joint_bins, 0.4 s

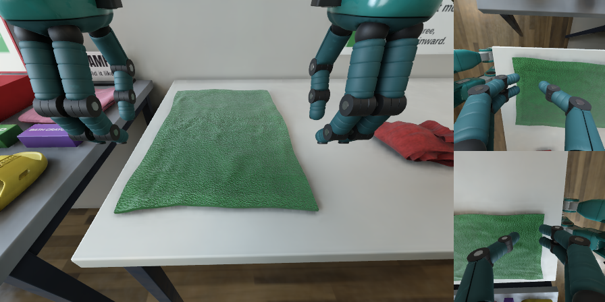R joints 83 53 -70 118 87 -90 -99, 376 -115 943, 0 -1 -100, -100 -1 0, 31, tips 0 -25 145, 12 24 147, -12 24 147. L joints 87 57 -75 119 -91 84 81, 378 127 941, 1 0 -100, 100 0 1, 30, tips 0 24 145, 12 -24 146, -12 -23 146. Torso joints 483. Base. Head 0 40. Camera 193 0 1048, 77 0 -64, 0 -100 0

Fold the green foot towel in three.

117 117 119 127 110 137 134 64 128 128 128 128 128 128 128 128 128 115 123 119 135 109 120 139 61 128 128 128 128 128 128 128 128 128 128 128 128 128 128 128
